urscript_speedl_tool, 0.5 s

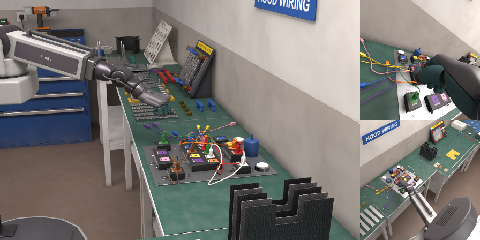R -52 558 1636, 30 95 10, 89 -24 -39, 0, tips 36 67 101, 19 32 76, 5 29 75, -8 26 69, -20 30 70. Base. Camera 678, 0 33 95, 100 0 0

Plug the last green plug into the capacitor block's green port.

speedl(in_tool([-0.026, -0.028, 0.111, 0.00, 0.00, 0.00]), a=5)
rq_move(255)
set_thumb([-0.001, -0.003, 0.002])
set_index([0.000, 0.000, 0.000])
set_middle([0.000, 0.000, 0.000])
set_ring([0.000, 0.000, 0.000])
set_little([-0.001, 0.000, -0.006])
set_base([0.000, 0.000, 0.000])
